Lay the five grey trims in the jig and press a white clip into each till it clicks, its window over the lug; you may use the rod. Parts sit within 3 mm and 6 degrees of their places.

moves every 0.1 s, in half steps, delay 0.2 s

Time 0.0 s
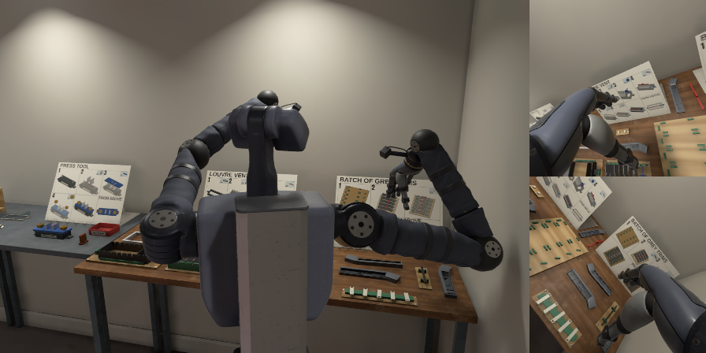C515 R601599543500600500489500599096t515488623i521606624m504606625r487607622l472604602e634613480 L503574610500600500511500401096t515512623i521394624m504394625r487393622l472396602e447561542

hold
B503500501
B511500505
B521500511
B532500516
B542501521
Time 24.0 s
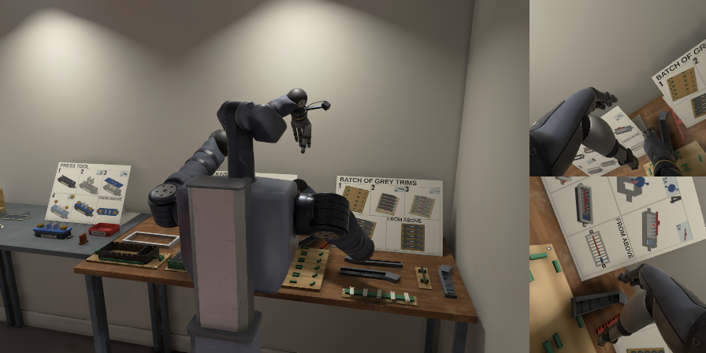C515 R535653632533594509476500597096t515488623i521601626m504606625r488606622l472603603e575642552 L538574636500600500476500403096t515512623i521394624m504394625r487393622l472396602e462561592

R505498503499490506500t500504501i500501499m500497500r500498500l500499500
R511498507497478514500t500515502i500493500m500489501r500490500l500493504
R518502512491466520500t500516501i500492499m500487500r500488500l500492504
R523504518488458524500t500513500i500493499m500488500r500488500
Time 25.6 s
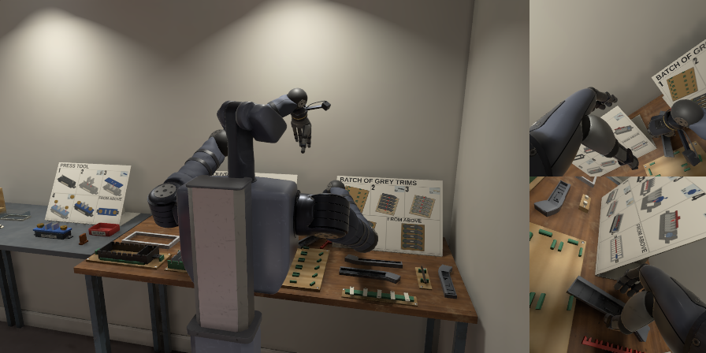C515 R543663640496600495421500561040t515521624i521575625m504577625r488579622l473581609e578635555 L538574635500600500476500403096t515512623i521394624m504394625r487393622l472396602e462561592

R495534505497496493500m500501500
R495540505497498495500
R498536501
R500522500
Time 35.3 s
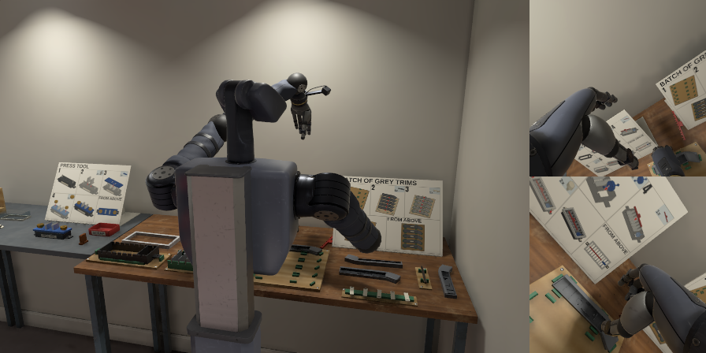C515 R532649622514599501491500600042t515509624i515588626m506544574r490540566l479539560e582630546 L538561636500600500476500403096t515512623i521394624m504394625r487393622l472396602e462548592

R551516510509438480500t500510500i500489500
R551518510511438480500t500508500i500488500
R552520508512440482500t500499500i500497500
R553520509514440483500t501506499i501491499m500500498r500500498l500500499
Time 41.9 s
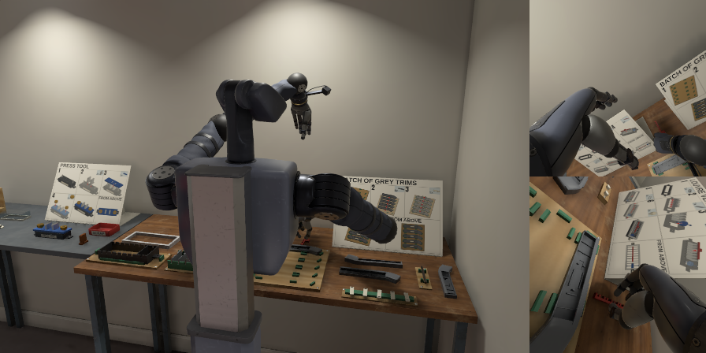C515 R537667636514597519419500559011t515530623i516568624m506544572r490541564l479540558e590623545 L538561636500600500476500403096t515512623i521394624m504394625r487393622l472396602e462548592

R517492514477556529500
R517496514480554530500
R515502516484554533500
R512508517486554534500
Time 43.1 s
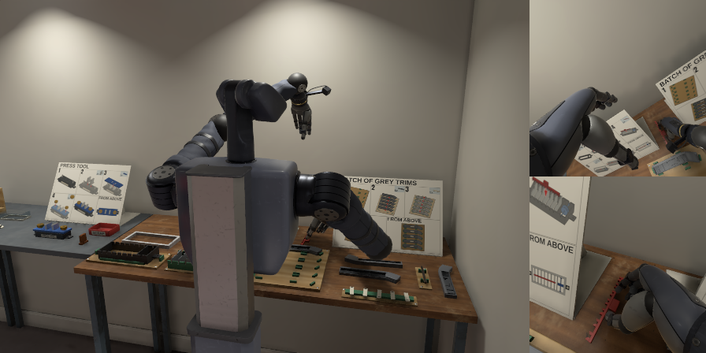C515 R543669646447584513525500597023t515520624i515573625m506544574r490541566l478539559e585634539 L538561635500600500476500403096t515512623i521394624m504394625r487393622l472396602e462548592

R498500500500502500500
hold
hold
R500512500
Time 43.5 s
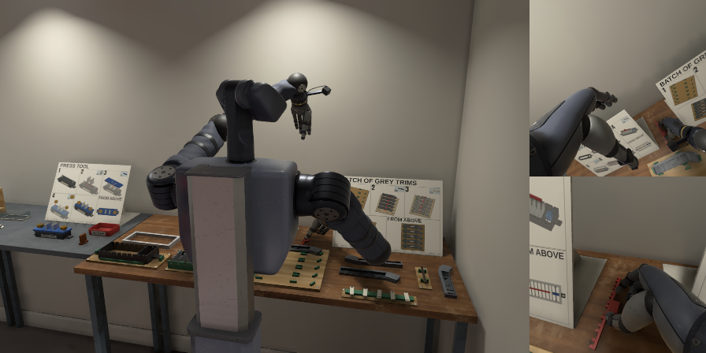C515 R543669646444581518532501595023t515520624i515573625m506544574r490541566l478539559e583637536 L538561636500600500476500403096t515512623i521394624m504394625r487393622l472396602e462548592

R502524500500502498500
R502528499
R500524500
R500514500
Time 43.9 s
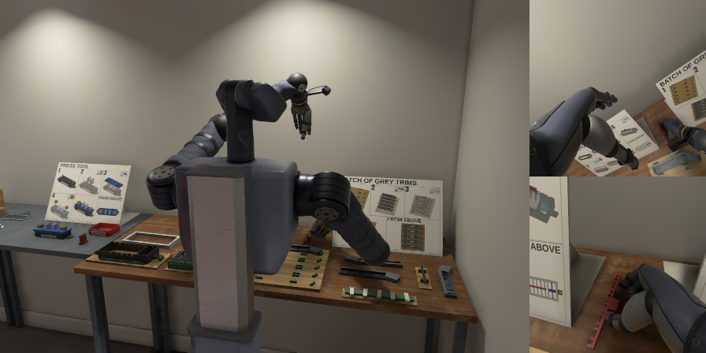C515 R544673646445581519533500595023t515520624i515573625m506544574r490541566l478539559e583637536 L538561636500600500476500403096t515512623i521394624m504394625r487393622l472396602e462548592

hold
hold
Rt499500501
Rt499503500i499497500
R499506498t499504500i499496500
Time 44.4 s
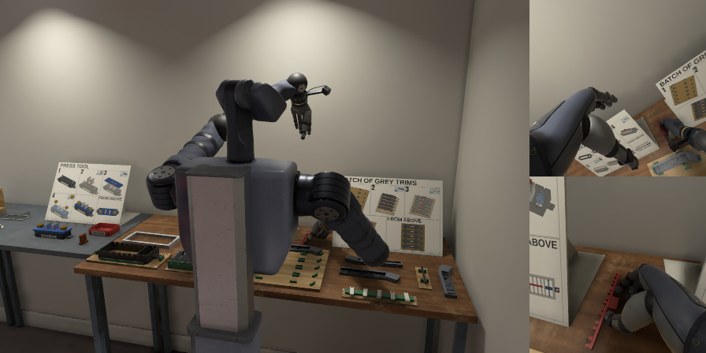C515 R544674647445581519533500595023t516520624i515573625m506544574r490541566l478539559e582638536 L538561635500600500476500403096t515512623i521394624m504394625r487393622l472396602e462548592

R498502500t499505500
Ri500495500
Rt499504500i500495500
Rt499504500i500495500
Rt499504500i500494500
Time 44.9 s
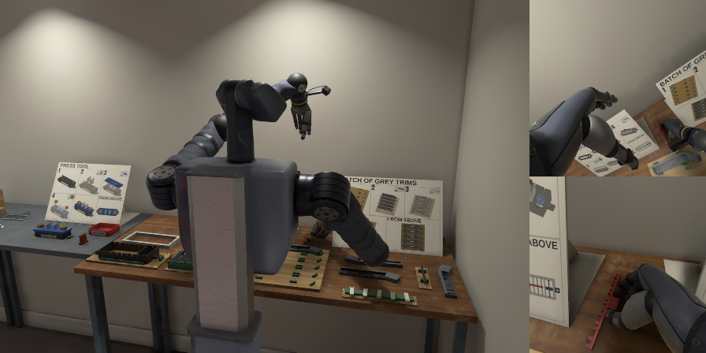C515 R544674647445581519533500595018t516524624i515570625m506544574r490541566l478539559e582638536 L538561636500600500476500403096t515512623i521394624m504394625r487393622l472396602e462548592

Rt499504500i500494500
Rt499505500i500494500
Rt499502500i500498500
Rt500504498i501494498r500500499
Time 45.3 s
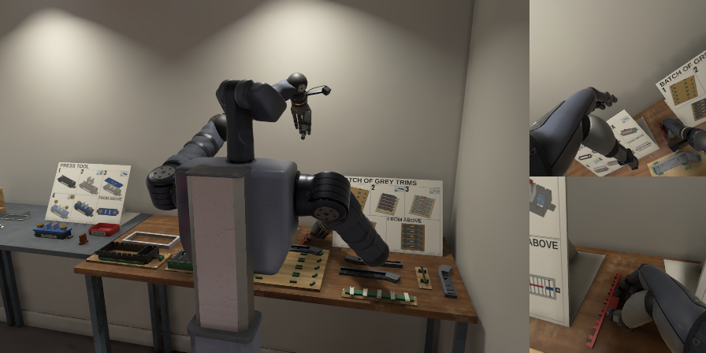C515 R544674647445581519533500595011t515528625i515565626m506544574r490541566l478539559e582638536 L538561635500600500476500403096t515512623i521394624m504394625r487393622l472396602e462548592

R500504498t500507498i501491497m500500497r500500497l501501498
hold
Rt500508498m500500497r500500497l501500497
Rm500500497r500500497l500500498
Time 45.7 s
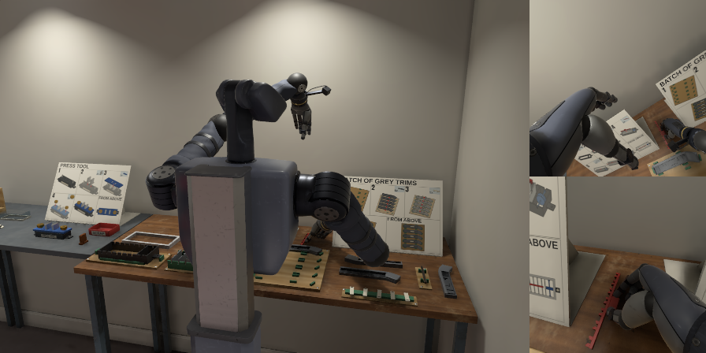C515 R544674647445581519533500595010t516528624i515563625m506544572r490541564l479539558e582638536 L538561635500600500476500403096t515512623i521394624m504394625r487393622l472396602e462548592

hold
R500494500m500500497r500500497l500500498
R500488500
R500480500t500507499i501494499m500500497r500501497l501501498
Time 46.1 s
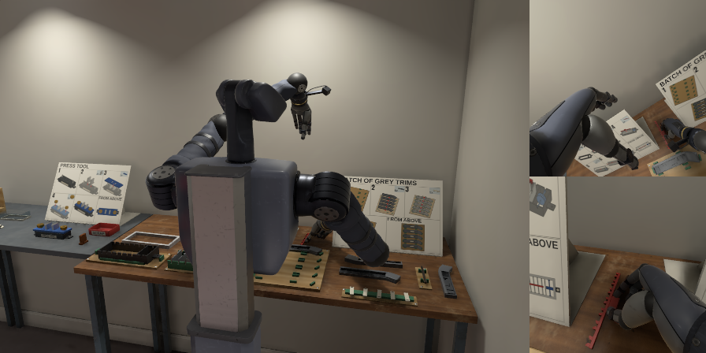C515 R544674646445581519533500595009t516529624i515563625m507544569r490541561l479539556e582638536 L538561635500600500476500403096t515512623i521394624m504394625r487393622l472396602e462548592

R500480500t500503500i501497500l500501499
Rm500500499r500501500
R500496500t499498501m500500508r500499507l500499506
Rt500502501i500498501
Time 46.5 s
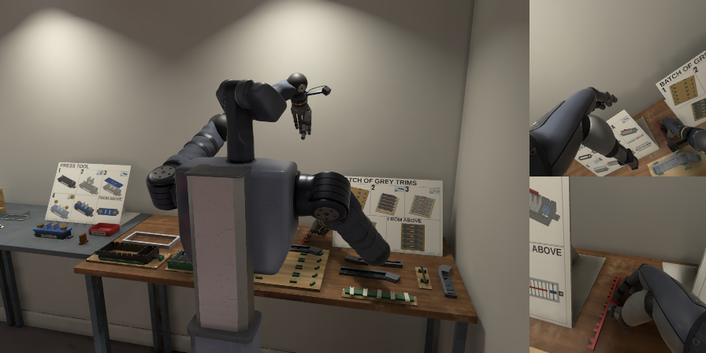C515 R544670646445581519533500595002t516534624i516558625m507544566r490541559l478540554e583637536 L538561635500600500476500403096t515512623i521394624m504394625r487393622l472396602e462548592

Rt500503501
Rt500505500i500496500r500500502
Rt499505500i500494500
Rt500498500i499500500
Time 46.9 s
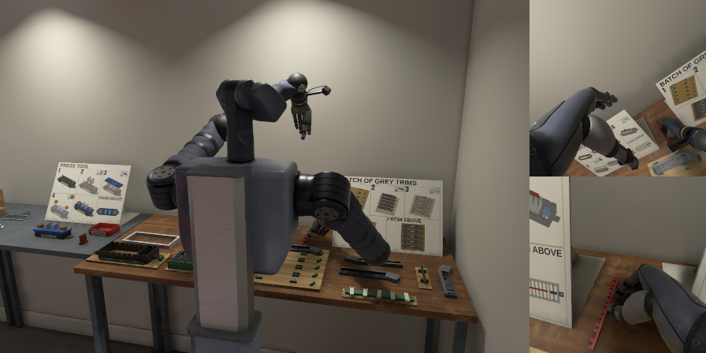C515 R544670646445581519533500595000t515536625i516556626m507544574r490540566l479539559e583637536 L538561636500600500476500403096t515512623i521394624m504394625r487393622l472396602e462548592

Rt500488500i499514500
Rt500483500i499520500
hold
hold
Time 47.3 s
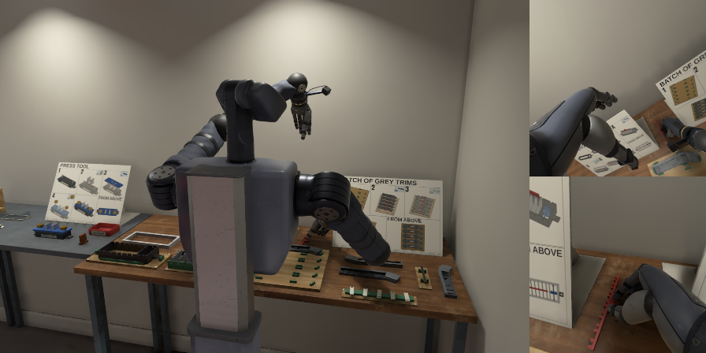C515 R544670646445581519533500595006t515531625i516561626m507544574r490540566l479539560e583637536 L538561636500600500476500403096t515512623i521394624m504394625r487393622l472396602e462548592

hold
hold
hold
R500500500499500498500
R496498501492500480500
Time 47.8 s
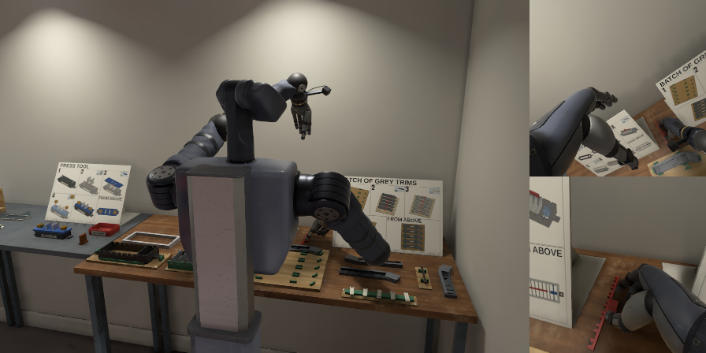C515 R544670646445581519533500595022t515521624i515573626m507544574r490540566l479539560e583637536 L538561636500600500476500403096t515512623i521394624m504394625r487393622l472396602e462548592

R491498502487498460500
R489496504483498449500
R489496504482498446500
R489496504482498446500
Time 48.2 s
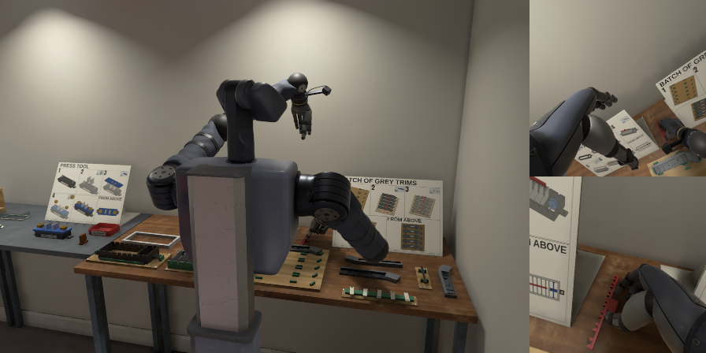C515 R543671646457589514532500595022t515521625i515573626m507544574r490540566l479539560e582636540 L538561635500600500476500403096t515512623i521394624m504394625r487393622l472396602e462548592

R489498504483498449500
R493500503489500467500
R498500500495500486500
hold
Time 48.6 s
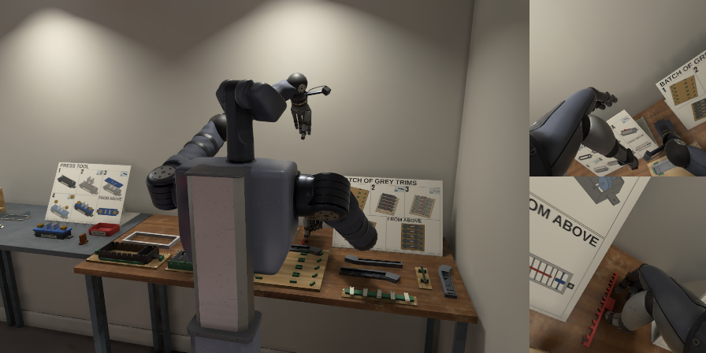C515 R542671647497600501531500595022t515521625i515573626m507544574r490540566l479539560e574629552 L538561636500600500476500403096t515512623i521394624m504394625r487393622l472396602e462548592

hold
hold
hold
R500508500
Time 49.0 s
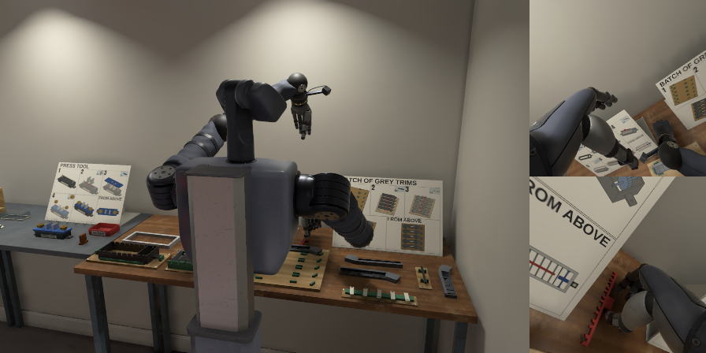C515 R543671646500600500531500595022t515521625i515573626m507544574r490540566l479539560e574629552 L538561635500600500476500403096t515512623i521394624m504394625r487393622l472396602e462548592

R500516498
R500518498
R500514500
R500508500
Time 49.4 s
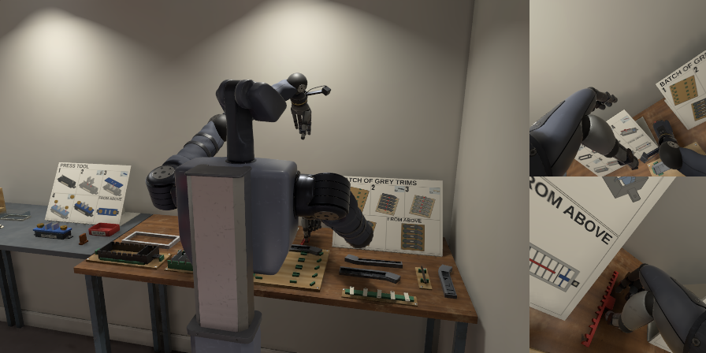C515 R543673646500600500531500595022t515521625i515573626m507544574r490540566l479539560e573630551 L538561636500600500476500403096t515512623i521394624m504394625r487393622l472396602e462548592

hold
hold
hold
R501506502491500502500t500506500i500494500
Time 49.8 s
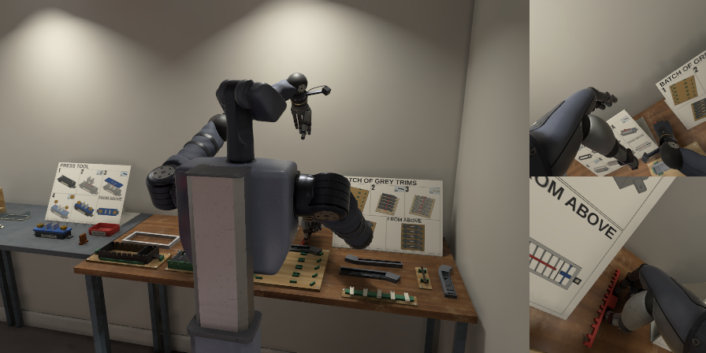C515 R543674646500600500531500595022t515521625i515573626m507544574r490540566l479539560e573630551 L538561635500600500476500403096t515512623i521394624m504394625r487393622l472396602e462548592

R501506502486500505500
R500506500489500504500t500506500
Rt500505500i500493500
Rt500505500i500492500
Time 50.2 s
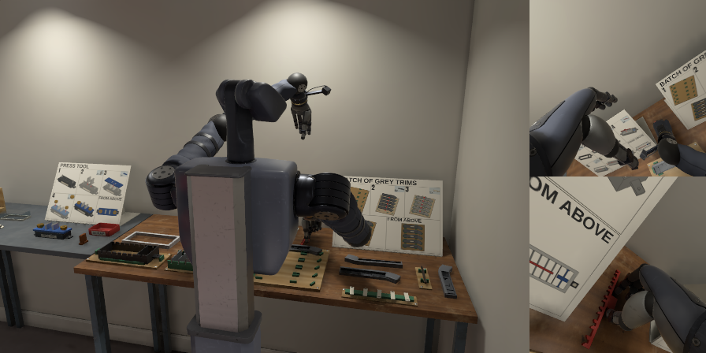C515 R543673647498600495531505595016t515526625i515571626m507544574r490540566l479539560e572629553 L538561635500600500476500403096t515512623i521394624m504394625r487393622l472396602e462548592

Rt500505500i501492499
Rt500504500i501491499
Rt500501500i501494499
Rt500504498i501492498m500499498r500500498l500500498
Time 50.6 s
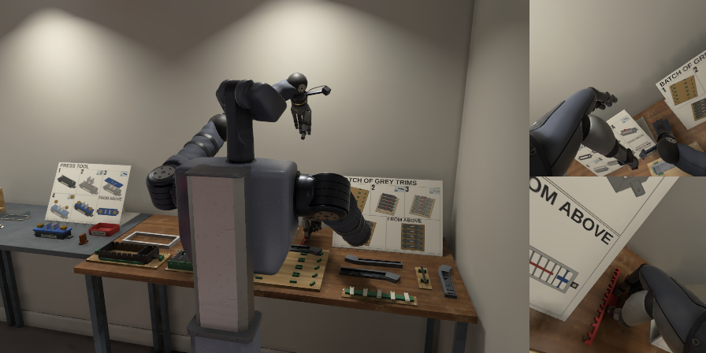C515 R543673647498600495531505595009t515531625i515566626m507544574r490540566l479539560e572629553 L538561635500600500476500403096t515512623i521394624m504394625r487393622l472396602e462548592

Rm500500497r500500497
Rt500507498i501492498m500500497l500500497
Rt501506499m500500497r500500497
hold
Rm500500498r500501498l501501498
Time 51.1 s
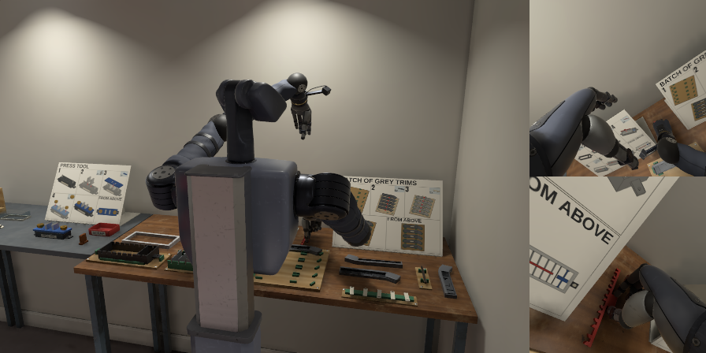C515 R543673647498600495531506595008t515530624i515564626m507544570r490540562l478539556e572629553 L538561635500600500476500403096t515512623i521394624m504394625r487393622l472396602e462548592

Rt501504499i501494499l500501499
R500506498t500501500i500498500m500500501r500500501l500500501
R500500498t500499500i500501500m500500501l500499501
R501492496505502497500t500498500i500502500
R501484496512502495500t500497500i500504500
R499486496509500496500t500496500i500505500
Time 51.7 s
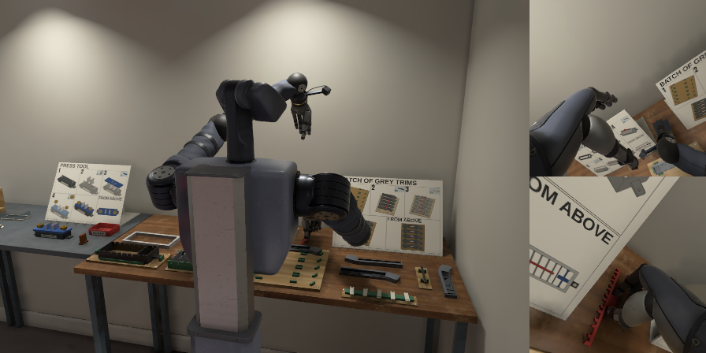C515 R543673647498600495531506595010t515529625i515565626m507544570r490540562l478539556e572629553 L538561635500600500476500403096t515512623i521394624m504394625r487393622l472396602e462548592

Rt500494500i500506500m500500502r500500502l500500502
hold
R500500502m499500502r500500502
Ri500500499m499500502r500500502l501500502
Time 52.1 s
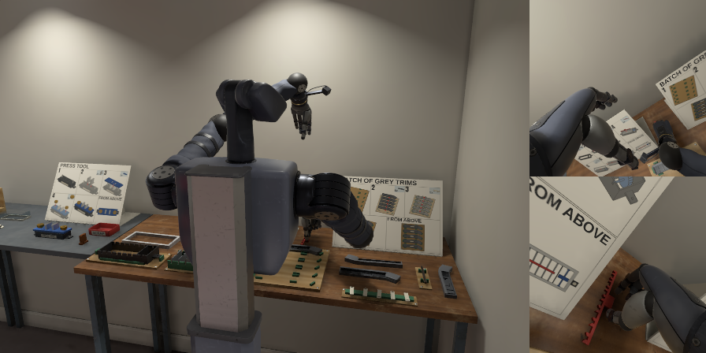C515 R543671646500600500532500595018t515524625i515571626m507544571r490540563l478539557e574630552 L538561635500600500476500403096t515512623i521394624m504394625r487393622l472396602e462548592

hold
Rt500495501i499506501m500500501
Rt500485502i499518502
Rt500474500i500524500m500500501
Rt500472497i501525497
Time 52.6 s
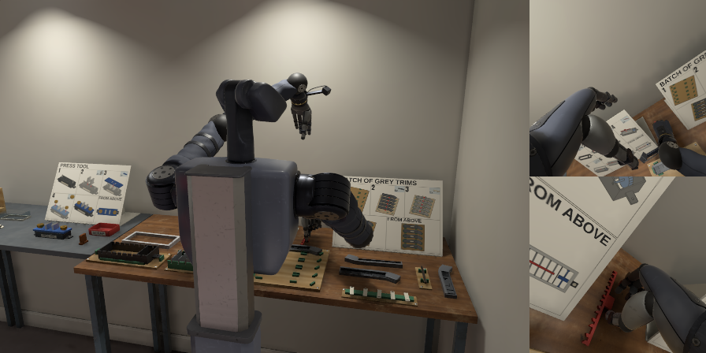C515 R543671646500600500531500595025t515520625i515575626m506544573r490540566l479539560e573629552 L538561635500600500476500403096t515512623i521394624m504394625r487393622l472396602e462548592

Rt500480497i501517497
hold
Ri500503499
hold
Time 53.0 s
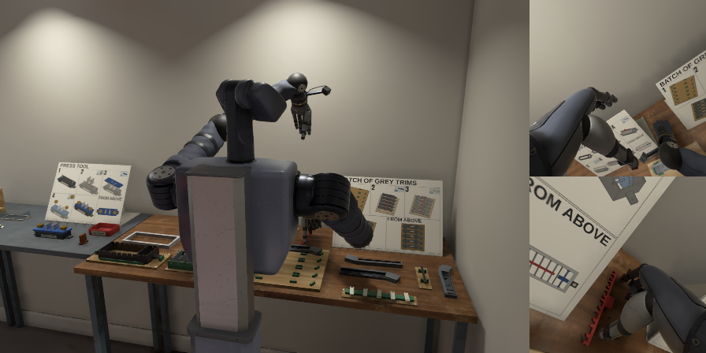C515 R543671646500600500531500595066t515492624i515603625m506544574r490540566l479539560e573629552 L538561636500600500476500403096t515512623i521394624m504394625r487393622l472396602e462548592

hold
Rt500509501i499495501
Rt501515501i500488501
Rt500514499i500488501
Rt500511494i500492499
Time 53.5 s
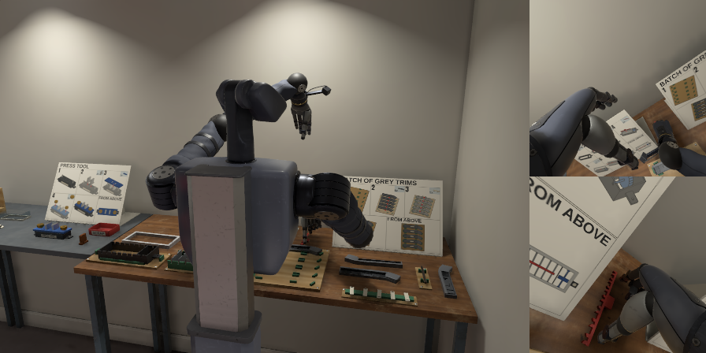C515 R543671646500600500531500595059t515497624i515598626m506544574r490540566l479539560e573629552 L538561636500600500476500403096t515512623i521394624m504394625r487393622l472396602e462548592

Rt500511487i500492490
Rt500511484i500490484
Rt501510488i501490484
Rt500505494i501491491
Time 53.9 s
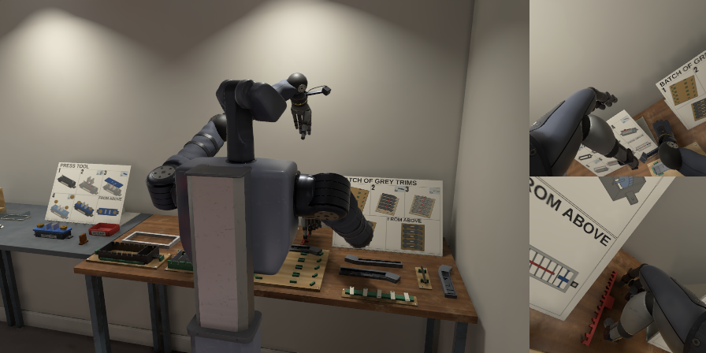C515 R543671646500600500531500595035t516513613i515582617m506544574r490540566l479539560e573629552 L538561636500600500476500403096t515512623i521394624m504394625r487393622l472396602e462548592

Ri501497497
Rt501504499i501497499
Rt500502499
Rt500505499i500495498m500500498r500500499l500500499
